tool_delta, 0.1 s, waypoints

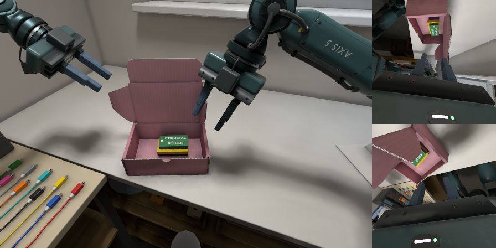R 49 236 304, -38 92 -7, 80 29 -52, 47. L -197 188 382, 75 66 -5, 21 -17 96, 36. Base. Head 0 40. Camera 421, 0 64 77, 100 0 0

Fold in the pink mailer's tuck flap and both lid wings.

R514524473512481528500 L490517497495486490500 B500500500 E503500
